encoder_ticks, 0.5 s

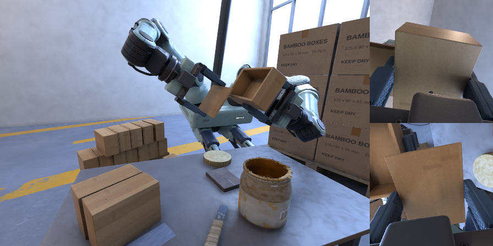R joints 48 32 39 68 19 85 -23, 405 -276 228, 2 83 -56, -2 -56 -83, 87. L joints 6 80 51 55 56 70 -44, 468 -169 250, -3 -84 54, 2 54 84, 90. Torso joints 50. Camera 867 -486 292, -93 27 -26, 28 96 -1
2596,2417,2487,2827,2260,3018,1785,87,2121,2963,2630,2669,2689,2842,1553,90,50

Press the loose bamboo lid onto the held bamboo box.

2577,2403,2496,2824,2275,3019,1817,77,2121,2963,2631,2669,2689,2842,1553,80,50
